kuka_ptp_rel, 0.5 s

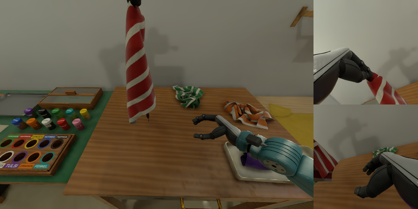R joints 6 58 -14 137 41 -33 85, 447 -155 942, 18 86 -48, 98 -18 5, 49, tips 15 15 124, 21 79 126, 4 79 125. L joints 142 12 -83 96 59 -109 86, 519 48 1311, 54 17 -83, -79 -23 -56, 0, tips 12 -47 123, 21 -43 123, 5 -53 126. Torso joints 248. Base. Head 0 42. Camera 176 0 1309, 74 0 -67, 0 -100 0

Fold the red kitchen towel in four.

R: PTP_REL {A1 -2.18, A2 -5.60, A3 1.40, A4 1.36, A5 -4.83, A6 -3.32, A7 3.91}
L: PTP_REL {A1 3.76, A2 -2.70, A3 -4.55, A4 -2.79, A5 3.29, A6 0.06, A7 3.54}
